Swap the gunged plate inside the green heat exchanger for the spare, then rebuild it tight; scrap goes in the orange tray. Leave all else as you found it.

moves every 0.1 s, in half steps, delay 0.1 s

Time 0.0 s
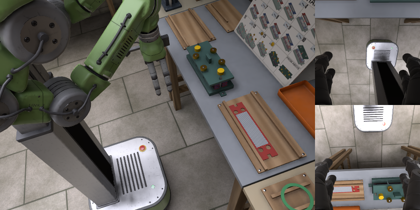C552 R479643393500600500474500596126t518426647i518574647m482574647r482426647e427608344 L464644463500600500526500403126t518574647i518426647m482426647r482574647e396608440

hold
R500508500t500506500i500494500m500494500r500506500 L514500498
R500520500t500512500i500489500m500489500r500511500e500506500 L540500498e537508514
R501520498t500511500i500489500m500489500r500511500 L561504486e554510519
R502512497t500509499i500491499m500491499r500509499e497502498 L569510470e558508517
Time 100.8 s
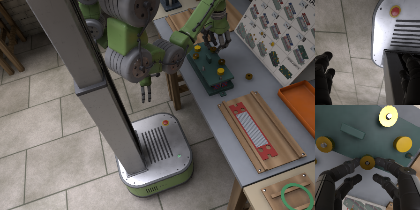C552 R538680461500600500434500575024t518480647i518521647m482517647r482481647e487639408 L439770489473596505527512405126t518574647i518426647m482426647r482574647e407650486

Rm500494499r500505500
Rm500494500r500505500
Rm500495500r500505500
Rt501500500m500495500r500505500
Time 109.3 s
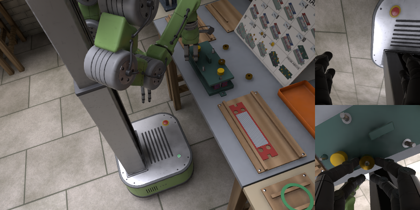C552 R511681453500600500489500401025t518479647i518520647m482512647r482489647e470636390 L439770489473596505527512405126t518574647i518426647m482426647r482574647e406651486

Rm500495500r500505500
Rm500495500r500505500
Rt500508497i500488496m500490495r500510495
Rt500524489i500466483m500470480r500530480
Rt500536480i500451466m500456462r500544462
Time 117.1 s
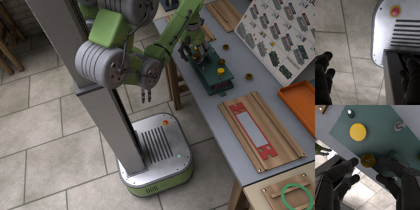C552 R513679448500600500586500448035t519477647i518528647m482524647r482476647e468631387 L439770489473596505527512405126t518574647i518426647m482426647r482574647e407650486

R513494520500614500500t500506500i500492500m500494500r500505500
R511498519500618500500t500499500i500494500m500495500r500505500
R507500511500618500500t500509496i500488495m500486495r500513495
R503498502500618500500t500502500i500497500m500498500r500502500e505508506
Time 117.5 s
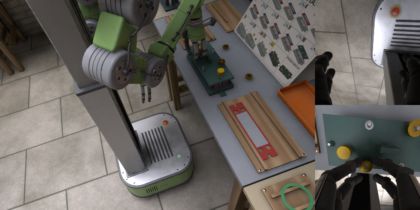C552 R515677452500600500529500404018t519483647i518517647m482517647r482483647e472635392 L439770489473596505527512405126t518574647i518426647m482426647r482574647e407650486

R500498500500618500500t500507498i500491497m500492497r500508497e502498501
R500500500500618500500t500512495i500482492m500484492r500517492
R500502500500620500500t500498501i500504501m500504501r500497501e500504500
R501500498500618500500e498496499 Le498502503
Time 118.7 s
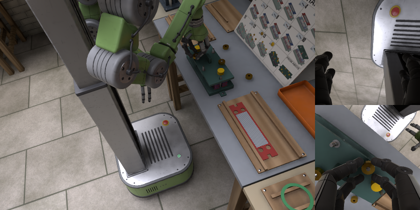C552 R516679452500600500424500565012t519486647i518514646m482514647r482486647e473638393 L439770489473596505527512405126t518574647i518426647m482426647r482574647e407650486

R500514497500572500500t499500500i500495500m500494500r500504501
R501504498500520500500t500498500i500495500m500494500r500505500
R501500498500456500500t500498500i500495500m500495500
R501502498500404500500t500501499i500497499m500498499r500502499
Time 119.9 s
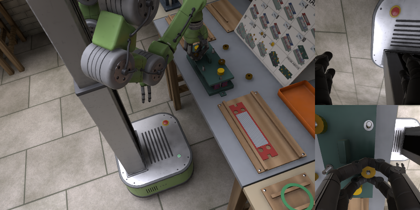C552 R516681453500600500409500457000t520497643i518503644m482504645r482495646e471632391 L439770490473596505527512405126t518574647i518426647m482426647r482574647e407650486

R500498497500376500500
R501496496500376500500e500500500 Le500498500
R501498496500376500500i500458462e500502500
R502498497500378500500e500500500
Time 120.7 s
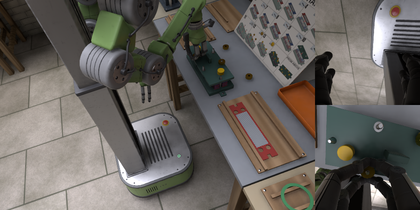C552 R515681452500600500561500421000t520500642i518504645m482502644r482496646e471632391 L439770489473596505527512405126t518574647i518426647m482426647r482574647e407650486

R503498500500426500500t499517489i500466474m500468475r500536473
R503498500500472500500t499500500i500488492m500492494r500512492
Rt499488505i500507500m500511502r500493500
Rt499487505i500508501m500513503r500491501
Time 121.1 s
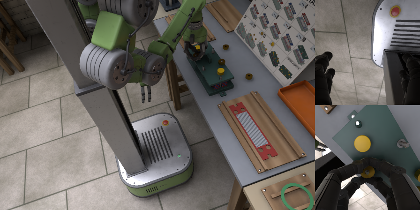C552 R515681452500600500594500465000t520499642i518506646m482501644r482495646e471632391 L439770489473596505527512405126t518574647i518426647m482426647r482574647e407650486

Rt499487504i500511502m500514503r500490502
Rt499494501m500509502r500492501
Rt499499500i500503500m500503500
Rr500499500
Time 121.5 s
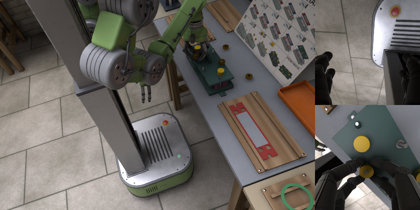C552 R516681452500600500594500465014t519485647i518514647m482514646r482486647e471632391 L439770489473596505527512405126t518574647i518426647m482426647r482574647e407650486

Ri500499500m500499500
Rr500501500
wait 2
R498492499500548500500
R498488499500596500500
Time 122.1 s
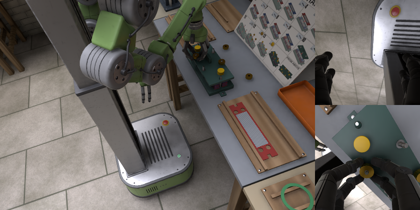C552 R516681452500600500593500462013t518485647i518514647m482514647r482485647e471632391 L439770489473596505527512405126t518574647i518426647m482426647r482574647e407650486

R500490500500618500500
R500496500500620500500i500502500
R501500498500620500500
R500500500500620500500
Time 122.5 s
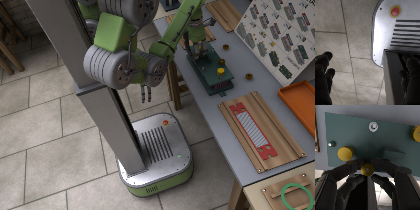C552 R515679452500600500533500406012t518485647i518514646m482514647r482485647e472635392 L439770490473596505527512405126t518574647i518426647m482426647r482574647e407650486

R500500500500620500500e503512502
R500500500500620500500e500502500
R498500499500620500500e498498499
R498500499500620500500e498498499
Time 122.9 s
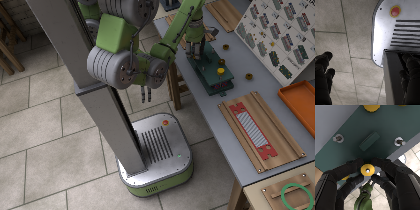C552 R516679452500600500450500414013t518485647i518515646m482514646r482485647e472638393 L439770489473596505527512405126t518574647i518426647m482426647r482574647e407650486

R500500500500620500500
R500500500500622500500e502506501
R501500498500622500500e500500500
R501500498500620500500e498498499
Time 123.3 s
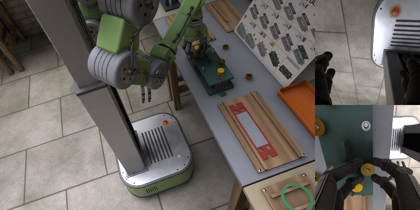C552 R515679452500600500400500494013t518485647i518515646m482514646r482485647e472638393 L439770489473596505527512405126t518574647i518426647m482426647r482574647e407650486

R500500500500620500500e500500500
R500500500500620500500e500500500
R500500500500620500500e500498500
R500500500500620500500e500500500
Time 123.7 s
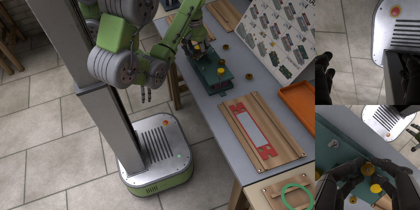C552 R515679453500600500423500564013t518485647i518515646m482514646r482486646e472639393 L439770489473596505527512405126t518574647i518426647m482426647r482574647e407650486

R500500497500622500500e500500500
R501500498500620500500e500502500
R501500498500620500500e500500500
R500500500500620500500e500500500
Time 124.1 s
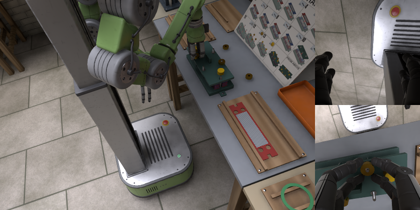C552 R515679452500600500500500600013t518485647i518515646m482514647r482486646e472639393 L439770489473596505527512405126t518574647i518426647m482426647r482574647e407650486

R500502500500620500500e500504500
R500506500500620500500t500503500i500497500m500497500r500503500e500504500
R498508499501620498500t500505500i500495500m500495500r500505500
R500508497501612498500t500505500
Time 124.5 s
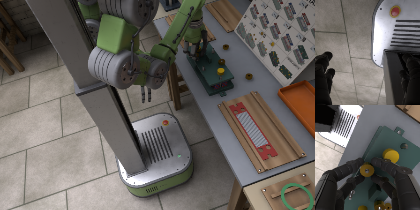C552 R515680453500600500576500565011t518487647i518514647m482513647r482487647e473639393 L439770489473596505527512405126t518574647i518426647m482426647r482574647e407650486

R500504500500572500500t500505500i500495500m500495500r500505500
R500500500500520500500t500505500i500495500m500495500r500505500
R501500498500456500500t500505500i500495500m500496500r500505500
R501500498502408501500t500501499i500498499m500498499r500503499
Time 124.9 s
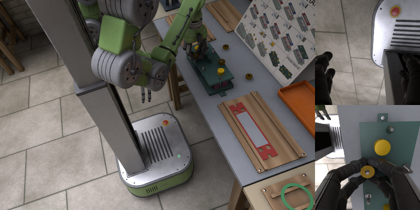C552 R515681453500600500592500540000t518494647i518508647m482507647r482492647e473642393 L439770489473596505527512405126t518574647i518426647m482426647r482574647e407650486

R501500498499384502500t500515492i500478488m500478488r500522488e495474494 Le500502500
R500500500500380500500t500528482i500461472m500462473r500539472
R500500500500380500500t500535474i500452458m500454459r500547458
R501498498500380500500t499531476i500456460m500459462r500545460
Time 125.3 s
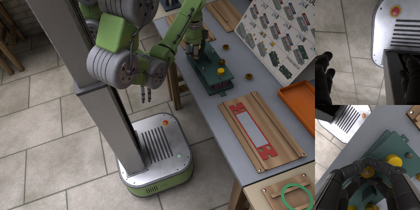C552 R515681453500600500541500591000t519499644i518505645m482501644r482495646e472638392 L439770490473596505527512405126t518574647i518426647m482426647r482574647e407650486

R501498498500378500500i500455460m500459463
R501498498500378500500
R501498498500380500500
R500498500500380500500e498490499
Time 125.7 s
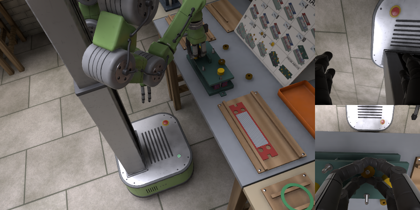C552 R515681453500600500447500585000t520501643i518506646m482501644r482495646e471633391 L439770490473596505527512405126t518574647i518426647m482426647r482574647e407650486

R501498498500380500500t499528478
R500498500500380500500t499526479i500453458e500498500
R500498500500380500500t498526480r500546459e500500500
R500498497500380500500e500500500
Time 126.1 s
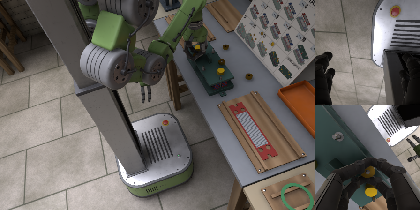C552 R515681453500600500403500525000t520502642i518507647m482501644r482494647e471632391 L439770489473596505527512405126t518574647i518426647m482426647r482574647e407650486

R501500498500378500500e500498500
R501500498500380500500r500547457e500502500
R500500497500380500500e500500500
R501500498500380500500i500451456e500500500
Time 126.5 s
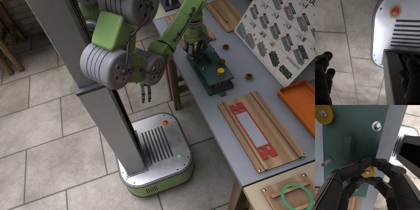C552 R515681453500600500418500443000t520502642i518508648m482501643r482493647e471632391 L439770490473596505527512405126t518574647i518426647m482426647r482574647e407651486

R501500498500378500500e500502500
R501500498500380500500m500460464e500500500
R501498498500380500500e500498500
R501498498500378500500e500502500
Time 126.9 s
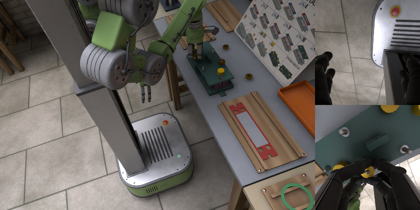C552 R515681452500600500491500400000t520502642i518508648m482500643r482493647e471632391 L439770489473596505527512405126t518574647i518426647m482426647r482574647e406651486

R501500498500380500500e500502500
R501500498500380500500e500498500
R501498498500380500500e500498500
R501498498500388500500i500451457m500460465r500548458
